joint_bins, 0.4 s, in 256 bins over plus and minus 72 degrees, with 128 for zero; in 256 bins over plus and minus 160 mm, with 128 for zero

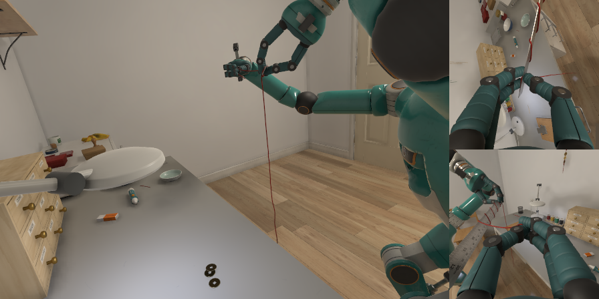R joints 111 46 -12 56 126 -87 41, 627 -77 389, -10 99 -5, 99 10 0, 0, tips 0 3 143, 12 0 145, -12 -2 145. L joints 153 75 -59 116 -89 99 -95, 498 138 387, 73 -11 -68, -68 -22 -70, 0, tips 0 6 144, 12 -4 146, -12 -6 147. Torso joints 270. Camera 418 726 395, 31 -90 -30, -95 -29 -13

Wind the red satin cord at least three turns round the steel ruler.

128 128 128 128 128 128 128 0 128 128 128 128 128 128 128 128 128 128 128 128 128 128 128 128 0 128 128 128 128 128 128 128 128 128 128
